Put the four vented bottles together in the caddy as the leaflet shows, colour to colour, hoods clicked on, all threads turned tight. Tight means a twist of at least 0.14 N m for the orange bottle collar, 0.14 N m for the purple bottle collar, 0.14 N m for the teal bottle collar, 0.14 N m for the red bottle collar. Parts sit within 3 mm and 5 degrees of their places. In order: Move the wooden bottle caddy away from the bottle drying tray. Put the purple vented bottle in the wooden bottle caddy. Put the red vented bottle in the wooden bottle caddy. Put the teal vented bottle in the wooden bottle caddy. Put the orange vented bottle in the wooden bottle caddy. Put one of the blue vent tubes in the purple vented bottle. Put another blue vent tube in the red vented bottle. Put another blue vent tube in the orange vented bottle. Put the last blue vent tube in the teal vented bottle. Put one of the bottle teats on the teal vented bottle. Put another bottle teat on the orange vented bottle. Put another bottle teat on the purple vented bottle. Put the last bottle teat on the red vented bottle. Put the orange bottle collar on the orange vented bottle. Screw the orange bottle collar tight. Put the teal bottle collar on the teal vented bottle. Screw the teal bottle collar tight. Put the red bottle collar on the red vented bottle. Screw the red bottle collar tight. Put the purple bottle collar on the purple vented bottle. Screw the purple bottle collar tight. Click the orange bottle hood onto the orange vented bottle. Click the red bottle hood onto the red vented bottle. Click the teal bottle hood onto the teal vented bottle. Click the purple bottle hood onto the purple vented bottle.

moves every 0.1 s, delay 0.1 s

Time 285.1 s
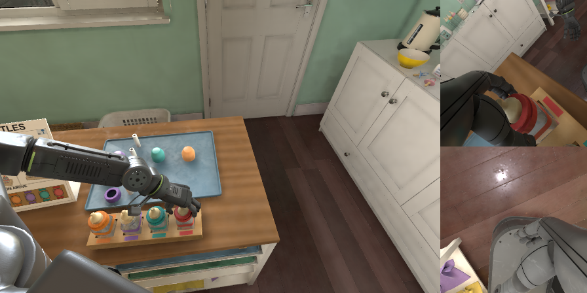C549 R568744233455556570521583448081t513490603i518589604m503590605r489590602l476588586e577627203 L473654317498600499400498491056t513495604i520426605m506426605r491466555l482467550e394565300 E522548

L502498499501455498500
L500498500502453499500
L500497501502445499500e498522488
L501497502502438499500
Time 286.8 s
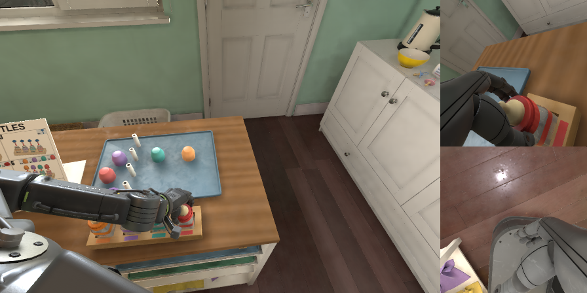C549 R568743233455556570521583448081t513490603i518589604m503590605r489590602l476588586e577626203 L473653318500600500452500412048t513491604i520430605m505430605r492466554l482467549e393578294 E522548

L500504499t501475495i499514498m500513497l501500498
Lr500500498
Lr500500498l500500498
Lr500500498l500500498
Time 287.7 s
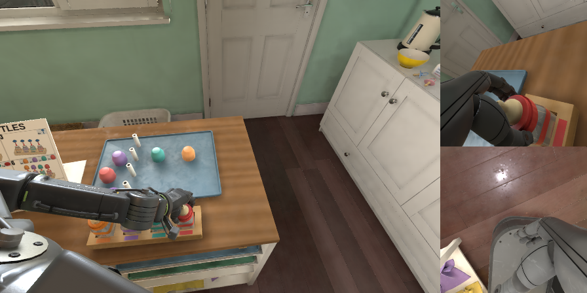C549 R568743234455556570521583448081t513490603i518589604m503590605r489590602l476588586e577626203 L474654318500600500437500423047t512490604i520431605m505431605r492467549l482466544e392574294 E522548

L499502499498561498500
L499502501496556497500
L499502502498560498500
L500503502502567498500t505476496m500514498r500499499l500499499
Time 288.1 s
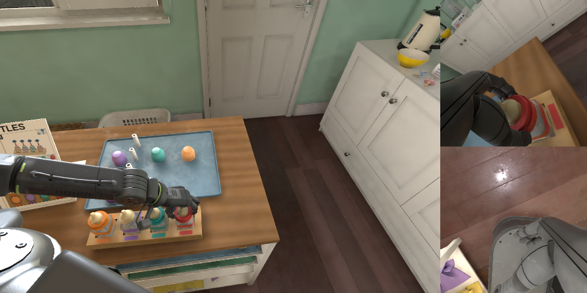C549 R568743234455556570521583448081t513490603i518589604m503590605r489590602l476588586e577626203 L473654317498600497402498481047t511490604i520431605m505430605r492466548l482466543e393568298 E522548

L501503501503571497500
L501503500501570496500
L501503500499561497500
L500503500499547499500t500475495i499514498m501512498r499499500
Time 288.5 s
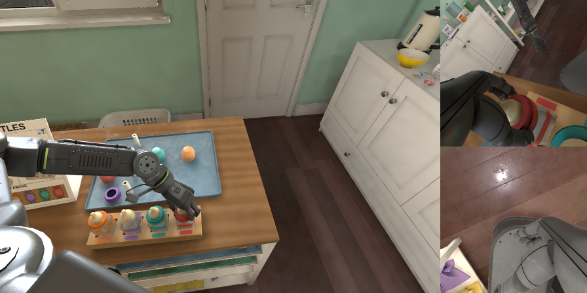C549 R568743234455556570521583448081t513490603i518589604m503590605r489590602l476588586e577626203 L473654318500600501417499556047t514490604i520431605m504431605r492465547l482465543e401572306 E522548

L500503500499534500500
L500503500500527500500
L500503500500524500500
L500503500500523500500
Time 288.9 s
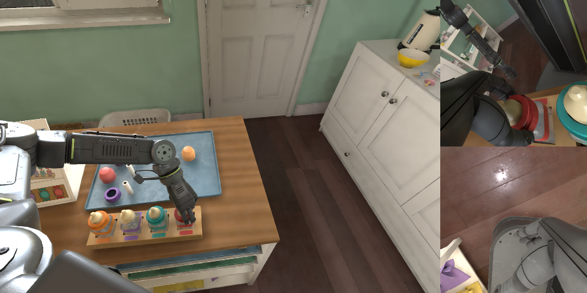C549 R568743234455556570521583448081t513490603i518589604m503590605r489590602l476588586e577626203 L473654318501600500446501584047t514491604i520431605m505431605r491464547l481465543e407575310 E522548

L500503500500522500500
L500502500500522500500
L500502500500523500500
L500503500500523501500
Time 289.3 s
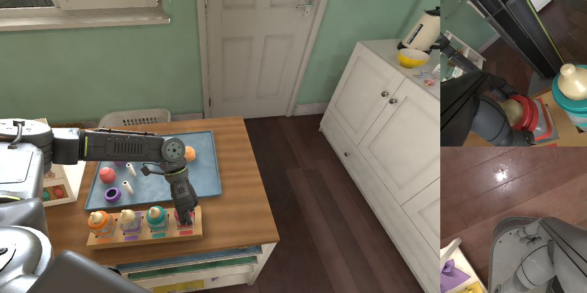C549 R568743234455556570521583448081t513490603i518589604m503590605r489590602l476588586e577626203 L473654318501600500470501595047t514491604i521431605m506431605r491464547l481465543e412576313 E522548

L500503499501523501500
L500503499501522500500
L500503500500522500500
L499503499500523500500
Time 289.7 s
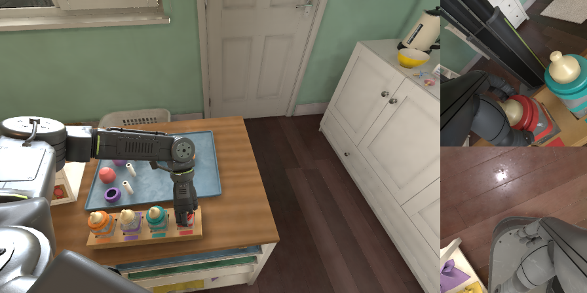C549 R568743234455556570521583448081t513490603i518589604m503590605r489590602l476588586e577626203 L474654318501600500495500600047t514491604i520431605m505431605r491464547l481465543e416577315 E522548

L499503499500521500500t497474495m500511498
L499500499500496500500
Lt493474495
Lt492474495
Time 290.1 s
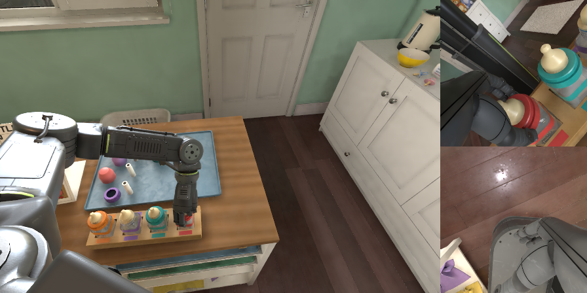C549 R568743233455556570521583448081t513490603i518589604m503590605r489590602l476588586e577626202 L474654318501600500506500600047t517491604i519431605m504433605r491464547l481465543e417576316 E522548

hold
hold
L500500499500501500500
L500501499500504500500
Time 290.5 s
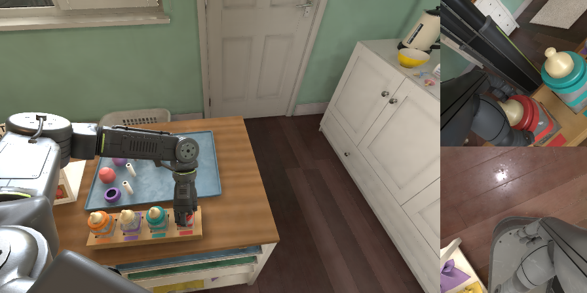C549 R568743233455556570521583448081t513490603i518589604m503590605r489590602l476588586e577626202 L474654318501600500500500600047t514491604i520431605m504432605r491464547l481465543e417576316 E522548

L500502499500506500500
L499503499500508500500
L499503499500508500500
Lt494474495
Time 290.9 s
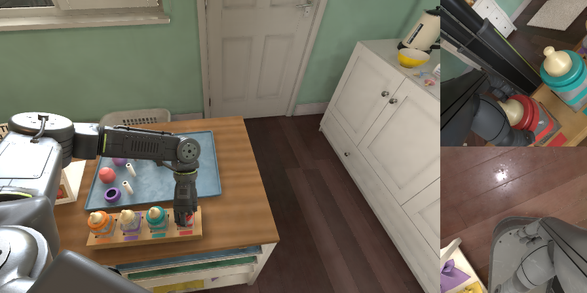C549 R568743233455556570521583448081t513490603i518589604m503590605r489590602l476588586e577626202 L474654318501600500506500600047t515491604i519431605m504432605r491464547l481465543e418576317 E522548

hold
Lt492474494m502509498
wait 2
L499500499500501500500t495482497i500509499m501507499
Lt498495500i500503500m500502500e502497502
L499500500500502500500t500501500i500499500m500499500
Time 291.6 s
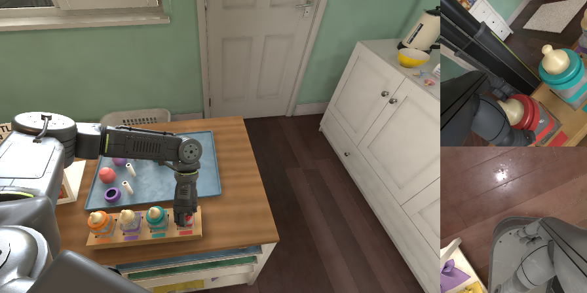C549 R568743233455556570521583448081t513490603i518589604m503590605r489590602l476588586e577626202 L474654317501600500508500600047t515491604i519431605m505432605r491464547l481465543e418576317 E522548

L499497500t500501500i500499500m500499500e503491504
L499485500t500501500i500498500m500498500e500482505
L499471500500499500500t500502500i500498500m500498500e496473505
L498462501500488500500t499506500i500494500m500494500r500500501l500500501e484471498
